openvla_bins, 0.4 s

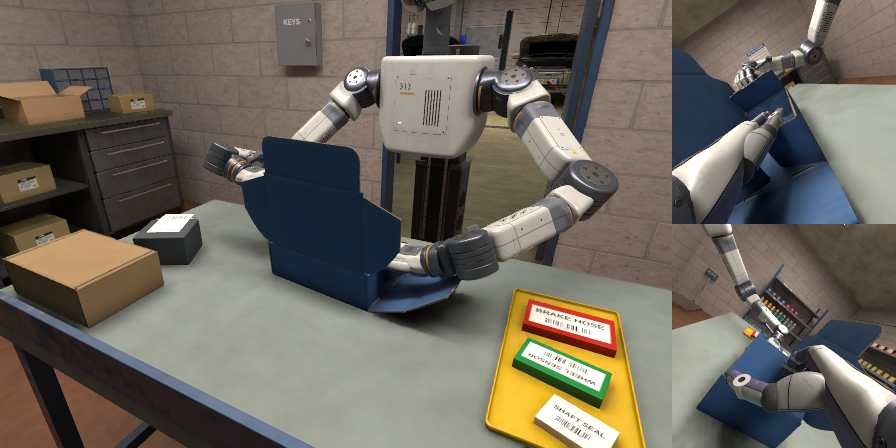R -113 -28 892, 47 88 2, 66 -34 -67, 43, tips 88 18 99, 21 79 125, 4 74 124, -12 78 122, -28 80 109. L 106 119 823, -28 69 67, 77 58 -28, 29, tips 56 -103 74, 27 -144 97, 4 -150 106, -18 -145 97, -40 -123 86. Base. Camera 450, -1 -92 -40

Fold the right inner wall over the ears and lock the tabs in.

145 159 123 120 132 118 121 128 128 128 127 128 128 128 129 128 128 128 128 128 128 128 128 128 128 128 128 128 82 126 127 128 128 128 128 128 128 128 128 128 128 128 128 127 128 128 128
